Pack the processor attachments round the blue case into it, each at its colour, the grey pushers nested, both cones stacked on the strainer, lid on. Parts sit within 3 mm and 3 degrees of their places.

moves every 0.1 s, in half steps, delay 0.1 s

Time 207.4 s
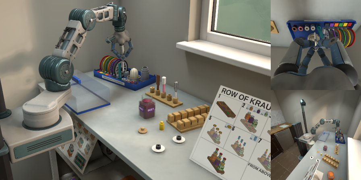C523 R476625688508597524497476597018t500482657i521500657m500519657r482500657e434560611

R503542501493500499500m503486493
R500536500496500500500m503486493
R500530500m503486493
R500522500m503486493
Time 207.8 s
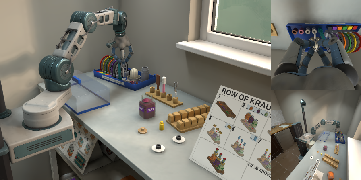C523 R477633688507598519497481598018t500482657i521500657m500519657r482500657e435563614

R500518500m503486493
R500512500m503486493
R502506499m503486493
Rm503486493
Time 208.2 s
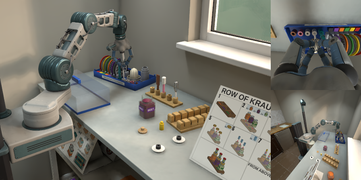C523 R477637688507598518497482598018t500482657i521500657m500519657r482500657e435564615

Rm503486493
Rm503486493
R500506500m503486493
R500518500m503486493
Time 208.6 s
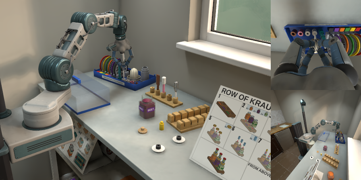C523 R477638688508598519497482598018t500482657i521500657m500519657r482500657e435564615

R500526500m503486493
R499526498m503486493
R499520498m503486493r513500494
Rm503486493
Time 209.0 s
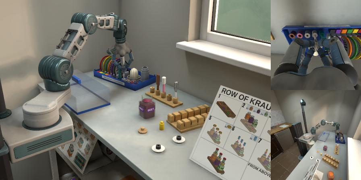C523 R477643688507598519497482598018t500482657i521500657m500519657r482500657e435565616

Rm503486493
Rm503486493
Rm503486493
Rt500504498i491500496m502493497r507500497
Rt500499500i499500500m500499500r499500500
Rt500498500i502500500m500502500r498500500
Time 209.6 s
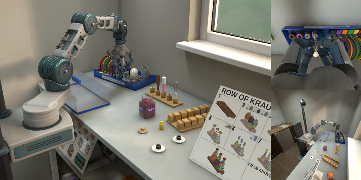C523 R477644688508598519497482598019t500482657i522500657m500519657r482500657e435565616

Rt500496500i504500500m500504500r496500500
Rt500493500i507500500m500507500r492500500
Rt500492500i508500500m500507500r492500500
Rt500495500i503500500m500505500r494500500
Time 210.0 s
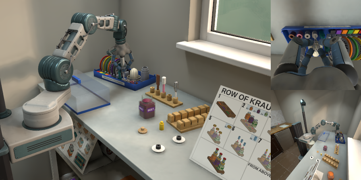C523 R477644688508598519497482598029t500476657i527500658m500524658r476500658e435565616

Ri499500500m500502500
hold
hold
R500488500t500497500i502500500m500503500r497500500
R500476500i503500500
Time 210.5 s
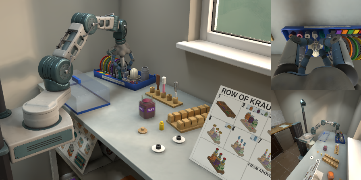C523 R477644688508598519497482598036t500472657i527500658m500527658r472500658e435565616

R500460500
R503448497
R513436485
R526432470500502500500
